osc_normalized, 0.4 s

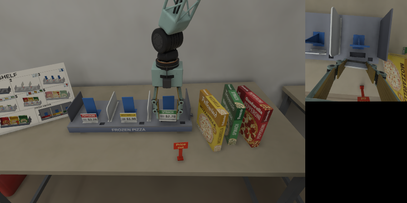R 505 -494 109, 0 0 -100, -100 4 0, 78. Base. Camera 494 153 625, 10 -82 -57, -100 -8 -6

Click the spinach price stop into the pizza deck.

[-0.023, -0.162, -0.089, -0.003, 0.000, 0.082, 0.22, 0.000, 0.000, 0.000]
